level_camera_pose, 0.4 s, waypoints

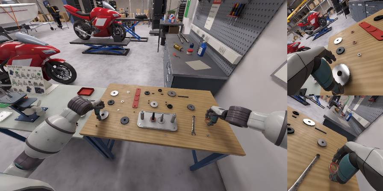R 473 609 372, 1 100 0, 37 -1 93, 39, tips 21 25 153, 33 84 154, 9 85 155. L -338 618 449, 0 100 1, 17 1 -99, 98, tips 21 1 153, 34 -117 154, 9 -118 154. Base. Camera 670, 0 70 72, 100 0 0
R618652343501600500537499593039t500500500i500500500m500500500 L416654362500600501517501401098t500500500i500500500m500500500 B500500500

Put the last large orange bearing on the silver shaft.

R584637346501600500527499596025t501509499i500498500m500496499 L415655362500600501517501401098t500501500m501500500
